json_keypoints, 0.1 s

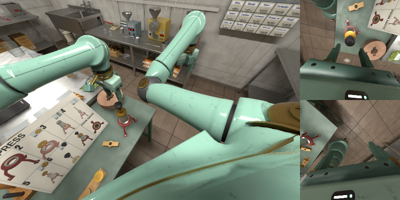R 431 -374 349, 0 0 -100, 0 -100 0, 110. L 446 -16 326, 0 -1 -100, 83 56 -1, 57. Base. Camera 101 -33 682, 55 -27 -79, -44 -90 0
{"right": {"points": [430.6, -373.8, 469.4, 430.5, -308.8, 349.4, 430.5, -438.8, 349.4]}, "left": {"points": [446.5, -15.0, 445.6, 478.1, 5.5, 325.3, 413.8, -37.8, 326.0]}, "base": [0.0, 0.0, 0.000]}

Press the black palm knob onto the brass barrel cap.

{"right": {"points": [430.5, -373.5, 469.5, 430.5, -308.5, 349.5, 430.5, -438.5, 349.5]}, "left": {"points": [447.5, -15.3, 461.2, 478.6, 5.4, 340.7, 414.4, -37.9, 341.6]}, "base": [0.0, 0.1, 0.000]}
